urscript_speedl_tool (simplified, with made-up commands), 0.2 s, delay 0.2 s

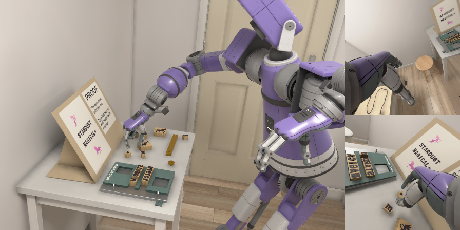R -106 682 1220, 1 100 -2, -88 0 -48, 19, tips 15 23 124, 15 71 125, 6 43 74, -10 40 66. L 282 384 658, 0 100 0, 99 0 15, 96, tips 15 12 123, 21 -106 124, 4 -106 125, -13 -107 122. Base. Camera 747, 3 40 91, 100 -8 0

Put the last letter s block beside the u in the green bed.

right: speedl(in_tool([-0.139, -0.029, -0.011, -0.21, 0.31, 1.74]), a=5)
right: rq_move(203)
right: set_thumb([0.000, 0.000, 0.000])
right: set_index([0.000, 0.000, 0.000])
right: set_middle([0.000, 0.000, 0.000])
right: set_ring([0.000, 0.000, 0.000])
left: speedl(in_tool([0.000, 0.000, 0.000, 0.00, 0.00, 0.00]), a=5)
left: rq_move(0)
left: set_thumb([0.000, 0.000, 0.000])
left: set_index([0.000, 0.000, 0.000])
left: set_middle([0.000, 0.000, 0.000])
left: set_ring([0.000, 0.000, 0.000])
set_base([0.000, 0.000, 0.00])
